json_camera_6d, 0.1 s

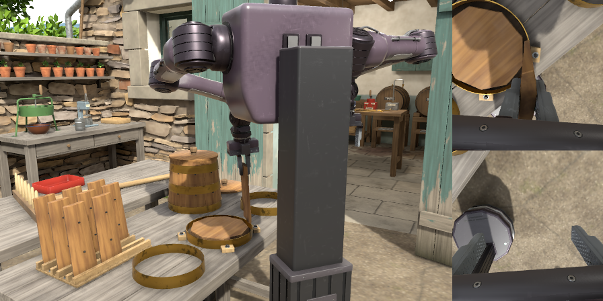R 465 -25 1498, 1 98 19, 96 -6 26, 110. L 69 78 1420, 8 96 26, 97 -13 19, 16. Base. Camera 594, -1 -98 -19
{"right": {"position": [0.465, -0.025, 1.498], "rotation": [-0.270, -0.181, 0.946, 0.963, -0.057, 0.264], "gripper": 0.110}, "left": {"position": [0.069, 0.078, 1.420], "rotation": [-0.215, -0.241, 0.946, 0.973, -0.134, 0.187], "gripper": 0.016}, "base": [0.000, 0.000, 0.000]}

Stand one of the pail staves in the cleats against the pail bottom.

{"right": {"position": [0.465, -0.025, 1.498], "rotation": [-0.270, -0.181, 0.946, 0.963, -0.057, 0.263], "gripper": 0.110}, "left": {"position": [0.069, 0.078, 1.421], "rotation": [-0.219, -0.240, 0.946, 0.972, -0.134, 0.191], "gripper": 0.001}, "base": [0.000, 0.000, 0.000]}
